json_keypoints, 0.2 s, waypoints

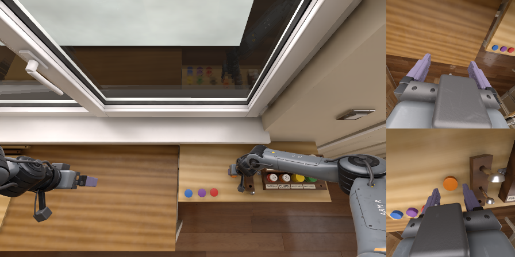R 326 -227 60, 0 0 -100, 0 -100 0, 57. L 254 388 386, 0 0 -100, 0 -100 0, 94. Base. Head 0 69. Camera 216 0 987, 36 0 -93, 0 -100 0
{"right": {"points": [326.1, -227.0, 180.3, 326.1, -188.5, 60.3, 326.4, -265.4, 60.3]}, "left": {"points": [253.7, 387.8, 506.1, 253.7, 330.8, 386.1, 253.7, 444.8, 386.1]}, "base": [0.0, 0.0, 0.000], "head": [0.002, 1.200]}

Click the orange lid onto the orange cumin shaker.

{"right": {"points": [324.3, -225.3, 154.3, 325.1, -187.5, 34.1, 325.4, -264.3, 34.5]}, "left": {"points": [254.1, 388.0, 506.4, 254.1, 331.0, 386.4, 254.1, 445.0, 386.4]}, "base": [-0.3, 0.5, 0.000]}
